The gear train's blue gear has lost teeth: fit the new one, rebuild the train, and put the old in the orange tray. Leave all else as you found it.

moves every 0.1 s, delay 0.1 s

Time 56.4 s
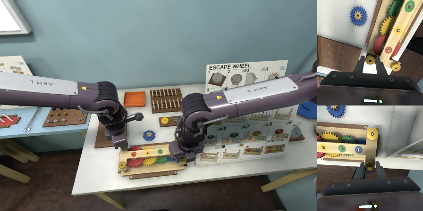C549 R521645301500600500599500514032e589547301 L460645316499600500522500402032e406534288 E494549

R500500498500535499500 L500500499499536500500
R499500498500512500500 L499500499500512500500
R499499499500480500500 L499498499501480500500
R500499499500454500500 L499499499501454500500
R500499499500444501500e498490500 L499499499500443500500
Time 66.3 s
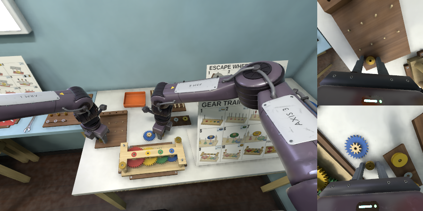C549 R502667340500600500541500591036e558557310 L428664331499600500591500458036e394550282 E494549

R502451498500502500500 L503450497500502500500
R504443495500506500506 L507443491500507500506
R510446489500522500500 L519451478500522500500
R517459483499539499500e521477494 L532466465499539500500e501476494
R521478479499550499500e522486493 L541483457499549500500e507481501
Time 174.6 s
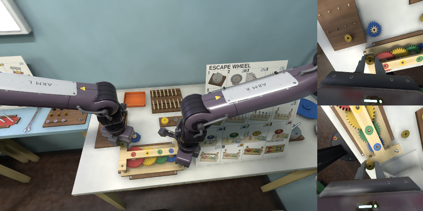C549 R521646300500600500541500591027e586542302 L460646316500600500594500465026e405535287 E494549

R500499499501558500500 L501498499500558500500
R500498499500558500500 L500498499500558500500e502500501
R500498499500558500500 L500498499500558500500
R499498499500559499500e501507500 L500499499501559500500e499501500
R499499499500555500510 L500499499501555500510
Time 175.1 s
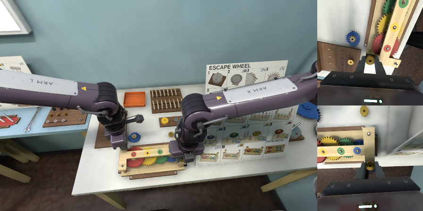C549 R521645300500600500600500504027e589547301 L460646316500600500512500401026e407532287 E494549

R500499499500536500506 L500499498500536500506
R500498499500512500500 L500498498500512500500
R500498499500480500500 L500498498500480500500
R500499498500454500500e494490502 L500499498500454500500
R499500498500443500500 L499500499500443500500
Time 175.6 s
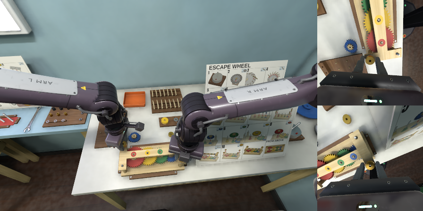C549 R521645301500600500599500484033e589549301 L460645316500600500491500400032e407532287 E494549

R499500499500442500500 L499500500500442500500
R500500499500442500500 L499500499500442500500
R501499499501442500500 L500500498500441500500
R500499499501441500500e495489501 L500499498500441500500
R500499499500441500500 L500499499500442500500
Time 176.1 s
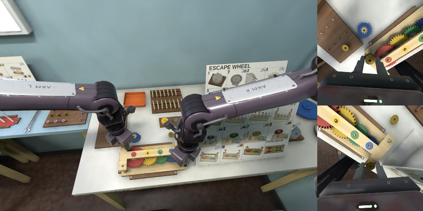C549 R521646301500600500559500581033e587544302 L460646316500600500585500448032e402541287 E494549

R500499499500442500500 L500499499500442500500e498511500
R500499499500442500500 L500500499500442500500
R500500499500442500500e493489501 L500500499500442500500
R500500499500442500500 L500500499500442500500
R500499498500442500500 L500499499500442500500
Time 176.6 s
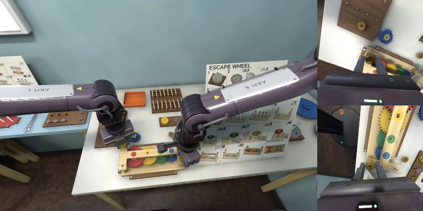C549 R521645301500600500454500589033e584538302 L460645316500600500585500553032e399547286 E494549

R500499498500445500489 L500499498500445500489e500504500
R500499499500464500500e495492500 L500499499500464500500
R501499499500488500500 L501499499500488500500
R500499500500520500500 L501500499500520500500
R500500499500546500500 L500500499500546500500
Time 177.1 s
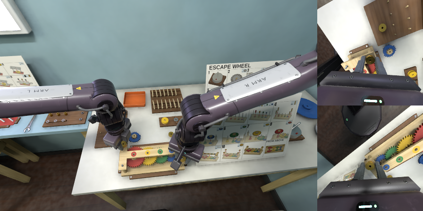C549 R521645301500600500412500547027e582533302 L461645316500600500540499592027e399549286 E494549

R500500499500557500500 L500500498500557501500
R500500499500558500491e505510500 L500500499501559501500e506487504
R500500499500558500500 L500500499500559500500
R500500499500559500500 L500500499500558500490
R500500498500559500500 L500500499500558500500e506487502
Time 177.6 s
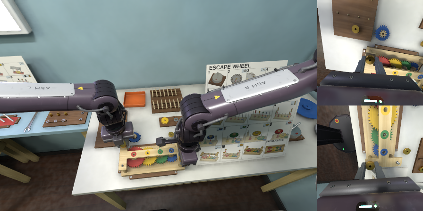C549 R521645301500600500498500600026e585539303 L460645316500600500600500509027e401544286 E494549

R500500498500558500500 L500500499500559500500
R500500498500558500500e503508500 L501500499501559500500
R500500498500558500500 L501500499501558500500
R500500498500559500500 L501500499500558500500
R500500498500559500500 L501500499501558500500e510486502
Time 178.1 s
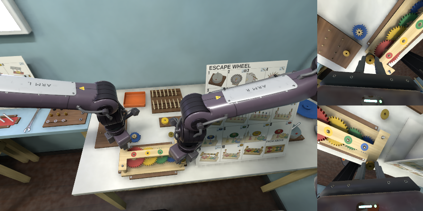C549 R521645301500600500589500546026e587545302 L460645316500600500553500415026e404537287 E494549

R500500498500558500500 L501500499501559500500
R499500498500554500510e502507500 L501500498500555500510e504497501
R499500498500536500506 L501500498500536500505
R499500498500512500500 L501500498501512500500
R499500498500480500500 L501500498501480500500
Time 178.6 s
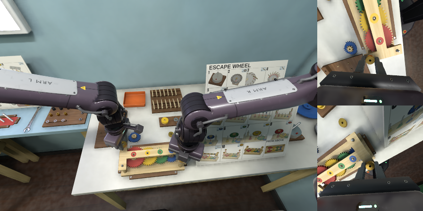C549 R521645301500600500592500462031e589548301 L460645316500600500469500405035e407532287 E494549

R500500499500454500500e497493501 L500499499500454499500
R499499499500443500500 L499499500500443499500
R499499499500442500500 L499499500500441500500
R500499499500442500500e495489502 L500500499500442500500
R501499499500441500500 L500500498500442500500
